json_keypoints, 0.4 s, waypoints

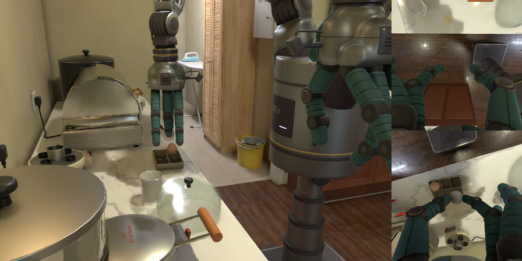R 579 -49 1061, -2 1 -100, 24 97 0, 31, tips 0 -32 231, 37 127 231, 0 27 234, -37 131 230. L 396 574 1200, 0 0 -100, 0 -100 0, 75, tips 0 53 232, 37 -164 206, 0 -50 235, -37 -164 206. Camera 813 1043 1400, -28 -91 -30, -96 29 0
{"right": {"points": [581.2, -50.6, 1181.1, 572.4, -73.9, 1061.1, 584.8, -24.9, 1061.3], "thumb": [0.0, -31.8, 231.4], "index": [36.8, 126.7, 230.8], "middle": [0.0, 27.1, 233.9], "ring": [-36.8, 131.4, 229.6]}, "left": {"points": [396.2, 574.1, 1320.0, 396.0, 526.3, 1200.1, 395.9, 621.2, 1199.8], "thumb": [0.0, 53.2, 231.8], "index": [36.8, -163.8, 206.4], "middle": [0.0, -50.1, 234.6], "ring": [-36.8, -163.8, 206.4]}}

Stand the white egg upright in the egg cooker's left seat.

{"right": {"points": [684.8, -70.3, 1197.3, 675.0, -86.4, 1077.5, 685.4, -52.0, 1077.4], "thumb": [0.0, -21.2, 228.0], "index": [36.9, 124.3, 231.8], "middle": [0.0, 13.0, 228.6], "ring": [-36.9, 124.4, 232.1]}, "left": {"points": [398.2, 573.9, 1319.4, 398.0, 526.1, 1199.5, 397.9, 621.2, 1199.3], "thumb": [0.0, 52.8, 232.4], "index": [36.9, -164.5, 206.3], "middle": [0.0, -50.1, 234.3], "ring": [-36.9, -164.5, 206.3]}}
